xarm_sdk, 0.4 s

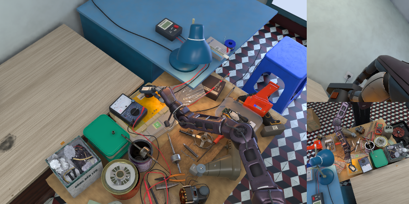R 721 -378 147, 90 -4 -44, 43 -18 89, 1, tips 13 30 104, 14 49 105, 6 37 53, -9 36 47, -19 35 42. Camera 246 240 1244, 33 -44 -84, -76 -65 4
arm.set_servo_cartesian([720.8, -378.2, 146.6, 116.3, -8.2, 83.7])
arm.set_gripper_position(10)
arm.move_thumb(13.4, 29.6, 103.9)
arm.move_index(13.9, 48.9, 105.1)
arm.move_middle(5.7, 37.2, 53.0)
arm.move_ring(-8.9, 35.9, 47.2)
arm.move_little(-18.6, 35.3, 42.4)

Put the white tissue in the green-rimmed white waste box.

arm.set_servo_cartesian([702.6, -379.8, 142.9, 115.2, -7.8, 88.7])
arm.set_gripper_position(0)
arm.move_thumb(14.4, 41.4, 100.0)
arm.move_index(15.2, 37.7, 100.3)
arm.move_middle(5.6, 37.3, 53.6)
arm.move_ring(-9.1, 36.0, 47.2)
arm.move_little(-18.3, 35.3, 42.3)
